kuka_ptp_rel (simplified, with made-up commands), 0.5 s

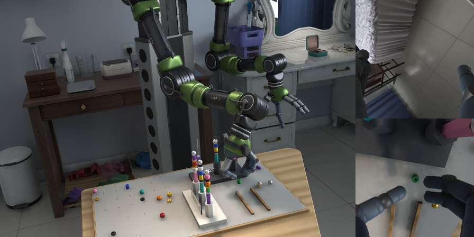R joints -6 22 71 -36 -100 -84, 584 -225 39, -2 7 -100, 9 99 7, 23, tips 0 -20 129, 12 20 131, -12 19 130. L joints 0 -18 119 -2 -100 -3, 438 224 68, 66 0 -76, -75 6 -65, 126, tips 0 75 145, 12 -74 147, -12 -74 147. Torso joints 641. Base. Camera 1346 -957 670, -77 52 -37, 59 81 -9

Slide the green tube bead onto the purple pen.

R: PTP_REL {A1 -0.04, A2 0.38, A3 -5.05, A4 0.25, A5 3.95, A6 2.93}
R: GRIP(23.2)
